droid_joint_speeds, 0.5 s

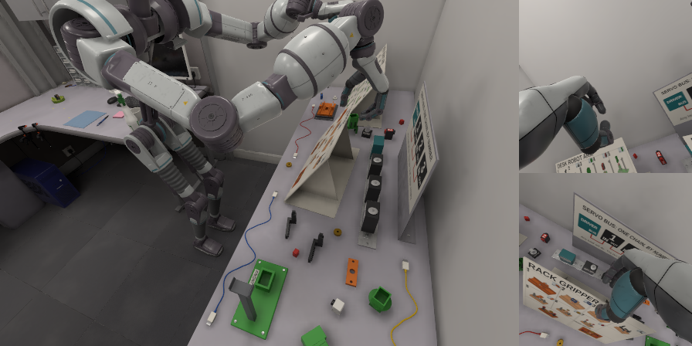R joints 87 15 -55 80 50 -105 54, 791 21 1071, -39 4 -92, 92 -10 -39, 52, tips 22 22 153, 30 94 155, 6 94 154. L joints 52 60 -23 125 20 -68 53, 740 359 1191, 57 8 -82, -81 -11 -58, 7, tips 24 -38 133, 27 -78 135, 8 -54 93. Torso joints 510. Base. Camera 814 -751 1483, -34 66 -67, 92 37 -11

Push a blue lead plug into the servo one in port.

[-0.13, 0.06, -0.06, 0.16, -0.02, 0.05, 0.10, 0.64, 0.001, 0.011, 0.000, -0.001, -0.011, 0.000, 0.000, -0.009, 0.000, 0.00, 0.00, 0.00, 0.00, 0.00, 0.00, 0.00, 0.94, 0.000, 0.000, 0.000, 0.000, 0.000, 0.000, 0.000, 0.000, 0.000, -0.001, 0.000, 0.000, 0.000]
